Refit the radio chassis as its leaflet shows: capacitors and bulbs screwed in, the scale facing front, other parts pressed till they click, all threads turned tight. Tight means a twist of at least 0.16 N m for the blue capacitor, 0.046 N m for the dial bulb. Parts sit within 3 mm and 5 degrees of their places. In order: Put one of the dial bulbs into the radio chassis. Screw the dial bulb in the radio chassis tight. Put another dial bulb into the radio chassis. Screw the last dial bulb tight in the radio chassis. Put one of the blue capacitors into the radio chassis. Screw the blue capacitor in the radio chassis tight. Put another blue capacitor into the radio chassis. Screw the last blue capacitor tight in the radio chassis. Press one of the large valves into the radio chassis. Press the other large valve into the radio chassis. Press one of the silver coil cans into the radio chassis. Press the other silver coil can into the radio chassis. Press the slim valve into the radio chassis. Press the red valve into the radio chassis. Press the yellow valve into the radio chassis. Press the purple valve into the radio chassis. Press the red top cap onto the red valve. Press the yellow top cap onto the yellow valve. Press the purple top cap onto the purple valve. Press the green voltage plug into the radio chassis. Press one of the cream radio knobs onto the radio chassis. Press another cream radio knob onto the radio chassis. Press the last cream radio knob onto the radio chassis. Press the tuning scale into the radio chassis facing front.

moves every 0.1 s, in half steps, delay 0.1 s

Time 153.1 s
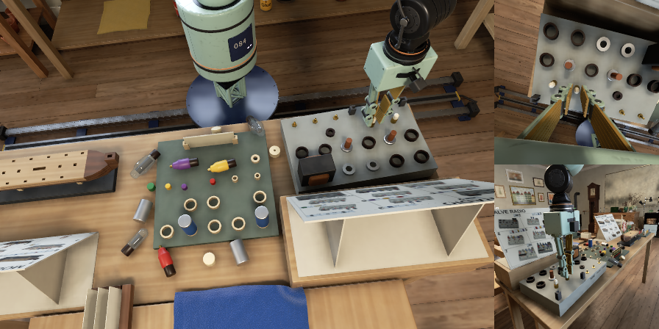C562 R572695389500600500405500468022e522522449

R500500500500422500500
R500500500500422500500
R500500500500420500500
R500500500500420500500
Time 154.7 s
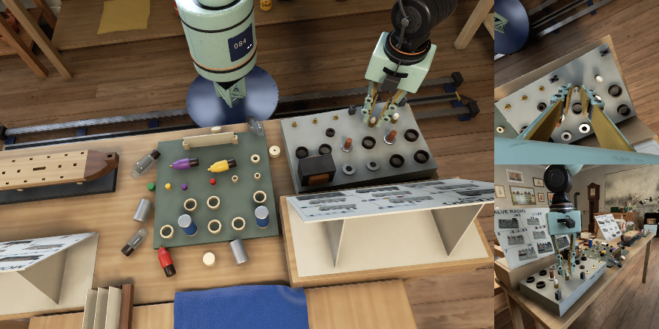C562 R572695389499600500593500462022e522522449

R500502500500422500500
R500500500500420500500
R500500500500426500500
R500500500500444500500
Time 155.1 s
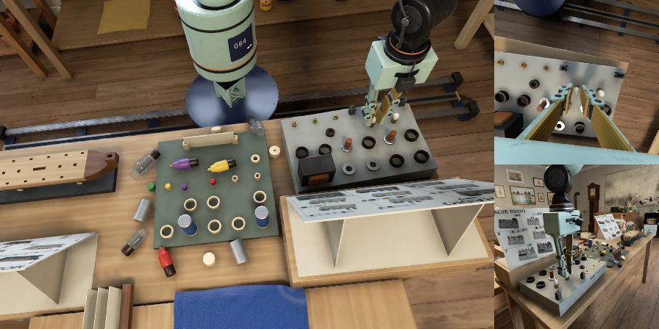C562 R572695389500600500598501522022e522522449

R500500500500464500477
R500500500500482500500
hold
R500500500
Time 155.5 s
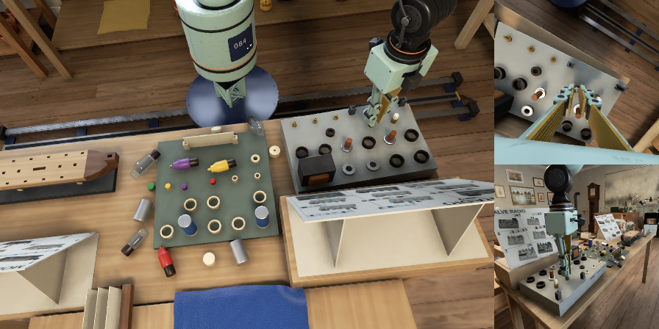C562 R572695389500600500590501544013e522522449

hold
hold
R500500500502516498500
R500500500502534498500
R500500500500554500500
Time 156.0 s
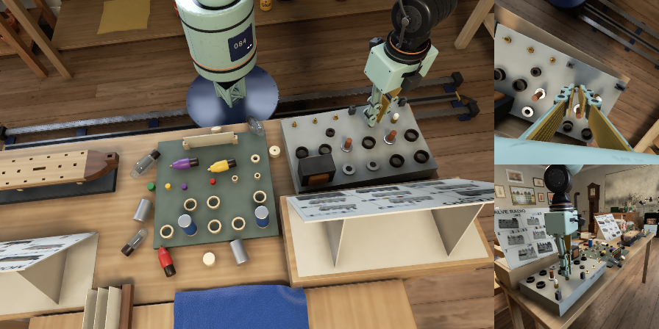C562 R572695389500600500592500540012e522522449

R500500500498570502500
R500500500500578500500
R500500500502580498500
R500500500500580498500
